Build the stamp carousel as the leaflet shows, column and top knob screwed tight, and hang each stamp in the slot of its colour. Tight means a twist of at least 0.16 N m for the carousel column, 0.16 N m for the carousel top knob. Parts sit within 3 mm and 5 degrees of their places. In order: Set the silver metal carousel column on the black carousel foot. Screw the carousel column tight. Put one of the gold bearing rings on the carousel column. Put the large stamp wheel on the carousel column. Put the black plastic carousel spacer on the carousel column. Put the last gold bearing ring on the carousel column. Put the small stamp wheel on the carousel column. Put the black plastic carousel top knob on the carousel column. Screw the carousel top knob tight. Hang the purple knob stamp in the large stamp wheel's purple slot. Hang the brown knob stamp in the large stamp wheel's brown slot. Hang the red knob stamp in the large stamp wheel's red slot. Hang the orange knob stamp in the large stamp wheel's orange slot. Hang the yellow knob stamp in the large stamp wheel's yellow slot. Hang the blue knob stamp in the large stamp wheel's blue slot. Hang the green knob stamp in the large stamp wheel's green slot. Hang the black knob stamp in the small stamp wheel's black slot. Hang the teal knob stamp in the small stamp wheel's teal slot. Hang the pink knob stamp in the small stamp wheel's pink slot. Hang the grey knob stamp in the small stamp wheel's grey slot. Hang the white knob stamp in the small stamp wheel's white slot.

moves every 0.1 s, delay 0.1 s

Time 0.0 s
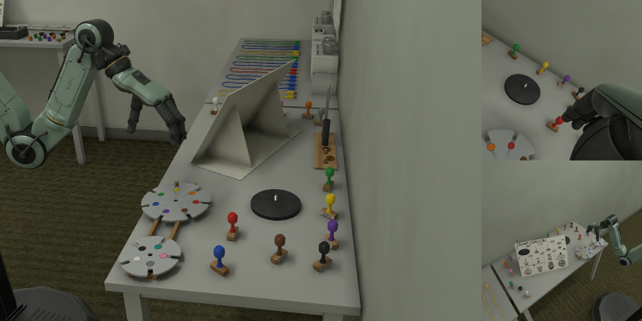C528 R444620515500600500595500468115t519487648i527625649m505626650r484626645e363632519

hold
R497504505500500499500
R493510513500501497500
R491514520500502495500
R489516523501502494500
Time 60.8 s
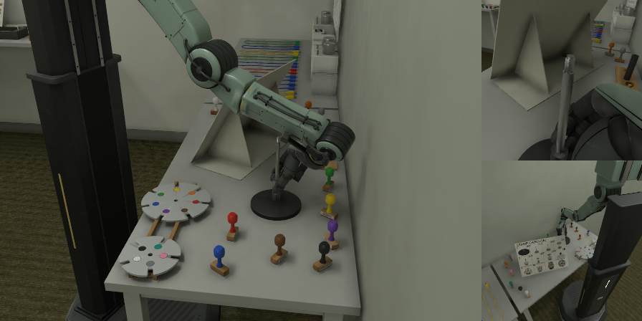C528 R522661521450587504509500600028t519532648i531580650m508580649r487548579e482579523

hold
hold
Rt501502500i500497500m500498500
Rt500506500i500495500m500494500
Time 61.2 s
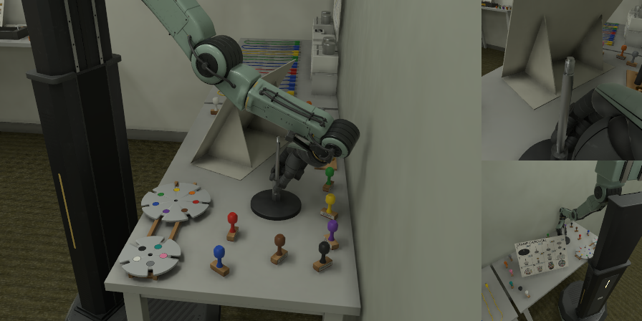C528 R522661521450587502504500600028t519532648i531580650m508580649r487548579e483578524

R500500500i500495500m500496500
Ri500495500m500496500
Rt500503500i500495500m500496500
R499500499501503500500t500503500m500501500
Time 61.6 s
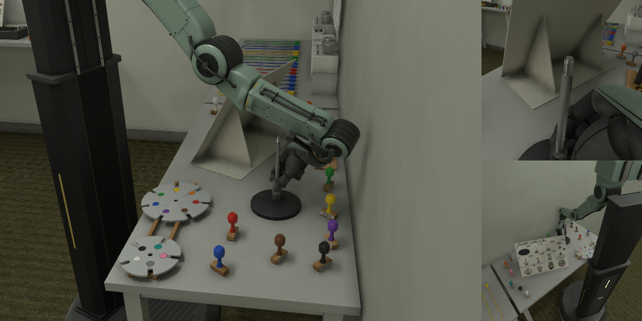C528 R522661521450587502504500600018t519538648i531575650m508575650r487548579e483578524

R499500498500517500500t500504500i500500499m500501500
R499500496500532500500t501505499i499496499m500497499r500500499
R497500496500539500500t502510497i499493498m500493498r500500497
R496501497500541500500t503515495i498489497m500492497r500500496
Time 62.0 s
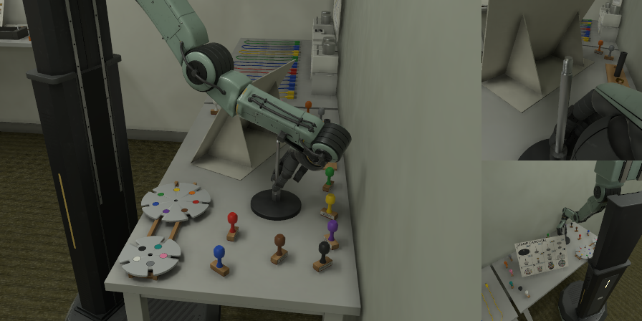C528 R522661521452587514529500596016t519539649i531574650m508575650r487548579e475584523

R496501498501541500500
R496501498501541500500t503515495i498489496m500492497r500500497
R495501499500541500500r500500497
R495500499500542500500r500500497
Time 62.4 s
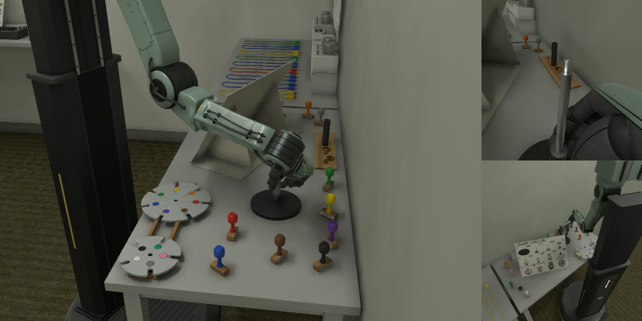C528 R521661521469586540579500561013t518540648i531572650m508573649r487548575e452596529

R495500500500542500500i498490497r500501497
R495501501500542500500t504515496r500501497
R495501502500542500500
R496501502500539500500r500501497
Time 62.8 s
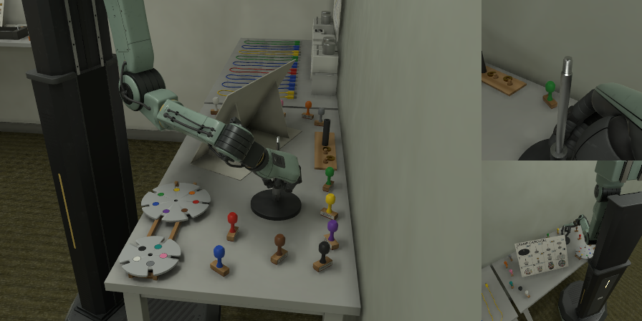C528 R521661521498587550600501502013t518540648i531572650m508573649r487549571e430604546

R497501503500535500500
R498501503499525499500
R499500502499512499500r499502499
hold
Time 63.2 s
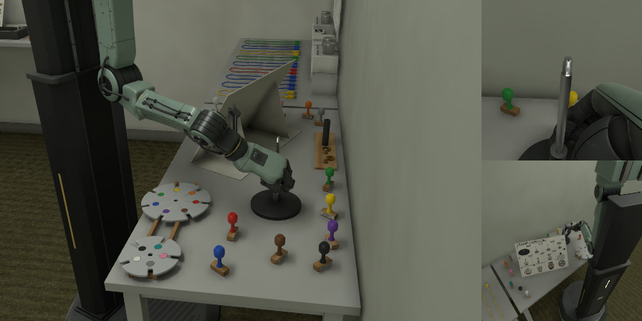C528 R520661521521587545590501456013t518540648i531572650m508573649r487550568e413604561

hold
Rt503511497i499493498m499495498
Rt501503499i500498499m500499499r500499500
Rt500499500i500501500m500501500
hold
Rt500499500i500501500m500501500
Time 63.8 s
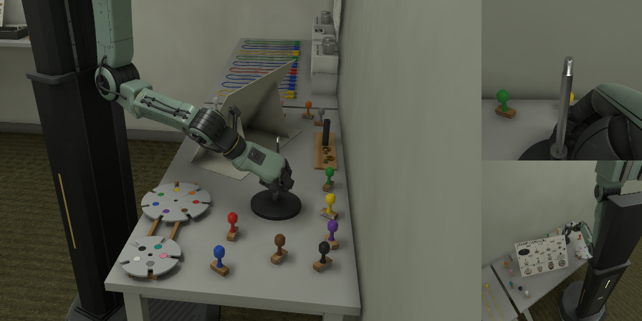C528 R520661521524587543587500451016t518538648i531573650m508574649r486551568e412603562

Ri500501500m500501500
Rt500497500i500504500m500504500
Rt501494500i500507500m500507500r501499504
Ri500505500r501498507
Rt501497500m500502500r500498509
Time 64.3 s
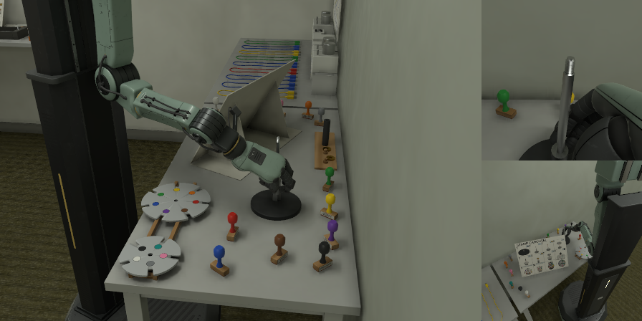C528 R520661521524587543587500451026t518534648i531579650m508580649r487550570e412603562

R500501499500497500500r500499507
R501501499500484500500r500500505
R503500498500471500500r500500503
R505499497500465500500
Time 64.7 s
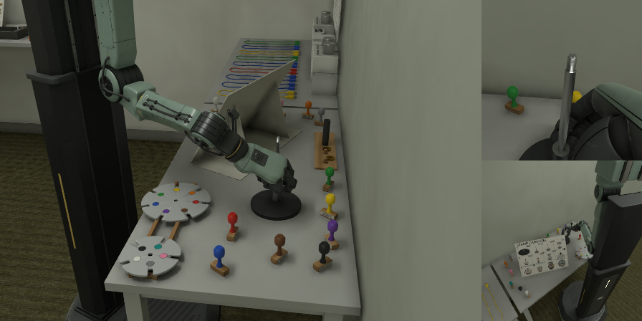C528 R520661522517587547594500466029t519532648i531580650m508580649r487549579e415604560

R505499497501461500500
R504499498501458501500
R504498499500457501500
R505498500500457500500
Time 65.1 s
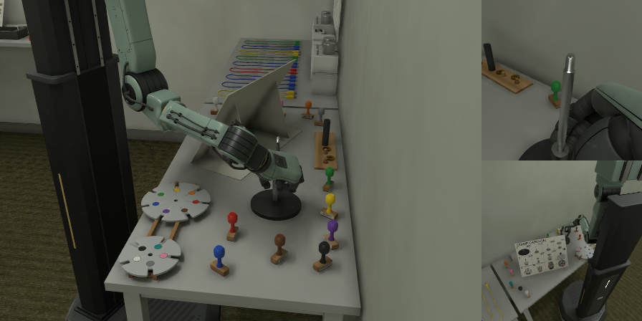C528 R521662521488587548597500525029t519532648i531580650m508580649r487549580e434603542

R505498501500458500500
R504499502500459500500
R504499502500459500500
R504498503500459501500
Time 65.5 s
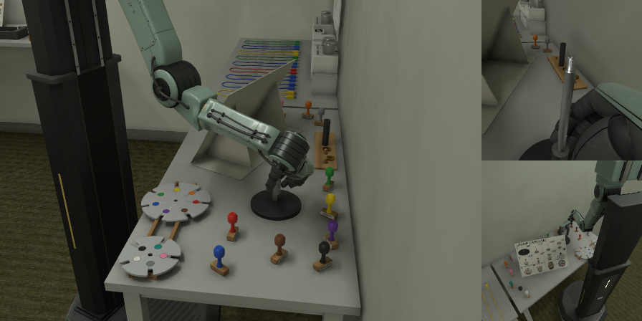C528 R521662521462587532563499577029t519532648i531580650m508580649r487549580e457594527

R503498503499460501500
R502499504499460500500
R502499503500472500500
R501498501500488500500
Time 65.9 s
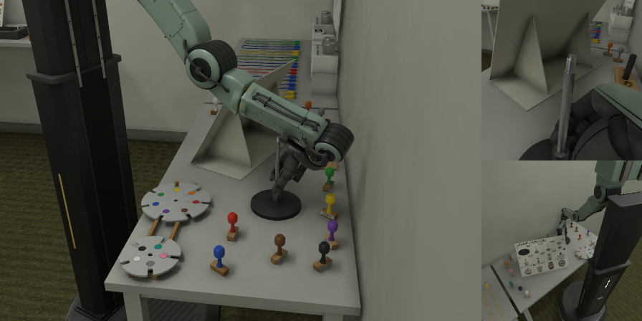C528 R521661521450587505510500600029t519532648i531580650m508580649r487549580e480581523

hold
hold
R500500500t501500500i500497499
Rt501504500i500494499m500497500
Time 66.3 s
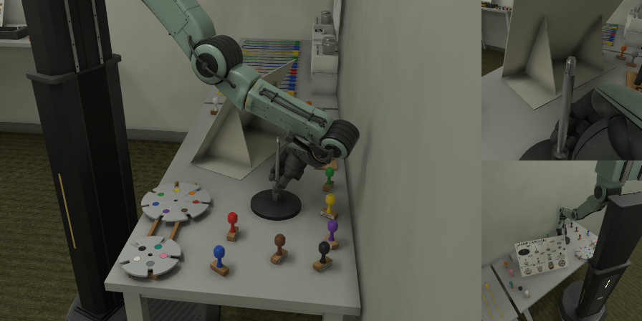C528 R521661521450587502505500600029t519532648i531580650m508580649r487549580e483578523

Rt501507500m500493500
Rt500504500i500496500
Rt500503500i500496500
R500500499500502500500t500503500m500501500
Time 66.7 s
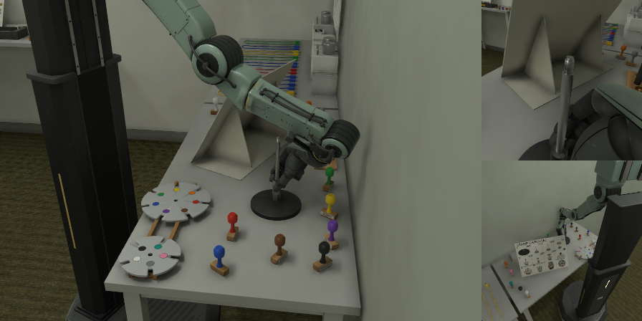C528 R522661521450587502505500600018t520537648i531574650m508575650r487549580e483578524

R500500498500517500500i499500500m500501500
R499500496500532500500t500501500i499499500m500499500
R497500496500539500500t500506498i499496499m500496499r500500499
R496500497500541500500t501512497i499492498m500493498r500500496
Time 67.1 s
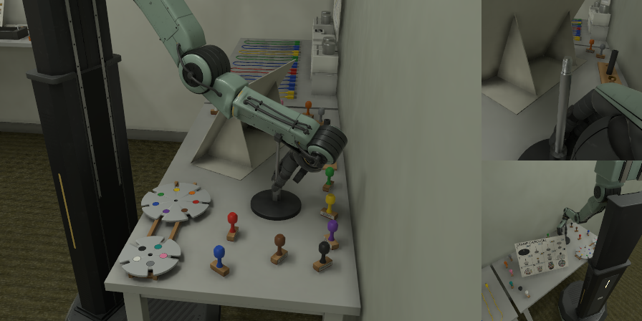C528 R522661521453587518536500593017t520538649i531574650m508575650r487549580e475584523

R496501497500541500500t502515495i498490497m500492497
R496501498500541500500r500500496
R496501499500541500500t503514496i498490497m499491497r500500497
R495501499500542499500m499492497r500500497
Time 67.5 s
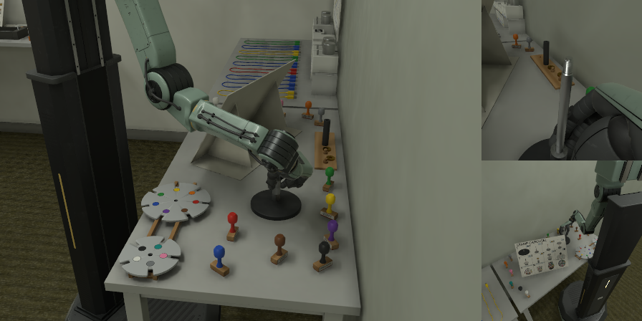C528 R521661521472587541584501555014t519540648i531572650m509574650r487549575e452596529

R495501500500542499500t503515496r500501497
R495501501500542500500r500501497
R496501502500542500500
R496501502500539500500r500501497
